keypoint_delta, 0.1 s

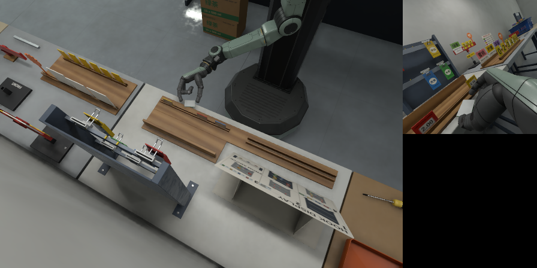R -140 987 612, -8 32 -94, -99 -17 3, 38, tips 19 17 149, 20 95 150, 8 53 90, -13 48 80. Base. Camera 997, -8 91 40, 100 8 0

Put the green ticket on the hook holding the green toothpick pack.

R500510500504501499495500500t500500500i500500500m500500500r500500500 B500500500
